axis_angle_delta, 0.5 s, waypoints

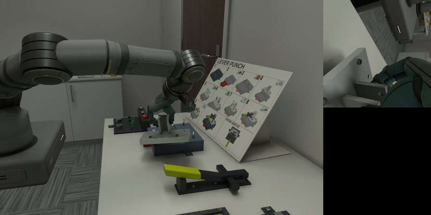R 502 -10 118, 30 43 -85, -92 36 -14, 27, tips 13 19 105, 20 58 106, 6 58 105. Base. Camera 365 -678 385, 18 93 -31, 98 -20 -1

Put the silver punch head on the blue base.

position: 5.1 4.6 1.6; rotation: 0.22 0.00 -0.98 38.2; gripper: 1.2; thumb: 0.3 3.5 -1.5; index: -0.3 -2.0 -0.7; middle: -0.2 -1.8 -0.8
base: 0.0 0.0 0.0
